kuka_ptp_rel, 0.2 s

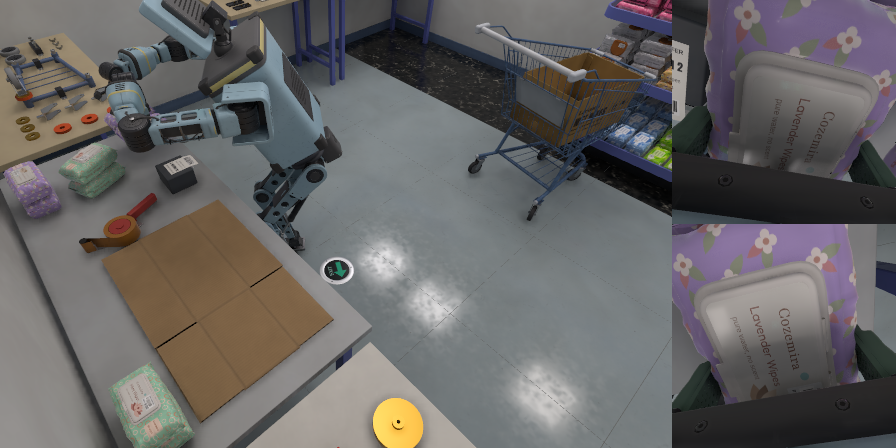R joints 113 28 -85 76 85 -92 13, 605 -173 122, 0 0 -100, 57 -82 0, 96. L joints 118 14 -85 91 90 -95 -64, 493 10 167, -1 0 -100, 62 -79 0, 98. Torso joints 381. Base. Camera -99 1476 1098, -8 -68 -73, -99 12 -1

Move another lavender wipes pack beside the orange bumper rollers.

R: PTP_REL {A1 -4.00, A2 -1.01, A3 -1.06, A4 -2.08, A5 -2.76, A6 3.86, A7 -0.90}
R: GRIP(91.9)
L: PTP_REL {A1 -3.48, A2 -2.87, A3 -2.88, A4 -3.14, A5 -3.77, A6 3.37, A7 -2.72}
L: GRIP(93.6)
